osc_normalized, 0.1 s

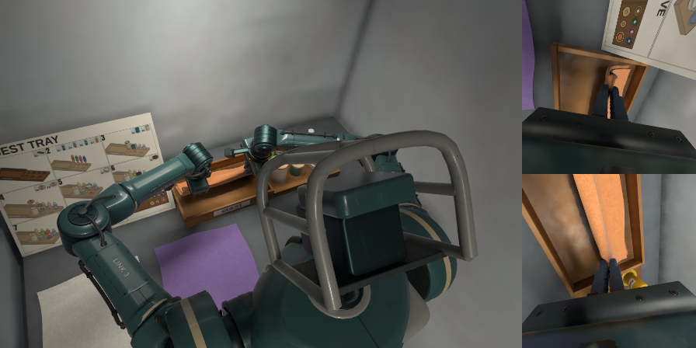R 556 -118 84, 38 0 -93, 93 0 38, 5. L 556 70 85, 37 0 -93, 93 0 37, 6. Base. Camera -104 243 903, 57 -35 -74, -45 -89 8

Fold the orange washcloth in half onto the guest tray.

[-0.027, 0.000, -0.023, 0.000, -0.007, 0.000, 0.90, -0.023, 0.000, -0.025, -0.002, -0.005, 0.000, 0.90, 0.000, 0.000, 0.000]
